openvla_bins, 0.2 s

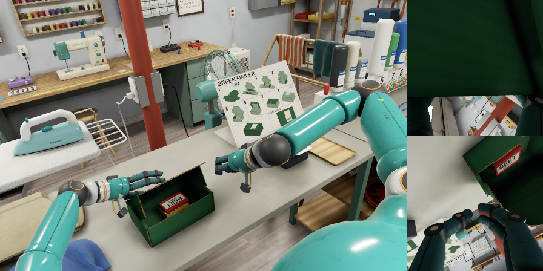R 64 100 855, -41 29 86, -91 -17 -38, 9, tips 0 -13 146, 12 13 146, -12 13 146. L -169 158 901, 70 3 71, -61 54 58, 100, tips 0 59 145, 12 -59 147, -12 -58 146. Base. Camera 674, -9 -86 -49

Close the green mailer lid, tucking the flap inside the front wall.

128 119 119 123 125 102 5 128 129 127 128 126 128 128 126 128 128 128 128 128 128 128 201 128 128 128 128 128 128 128 128 128 128 128 128
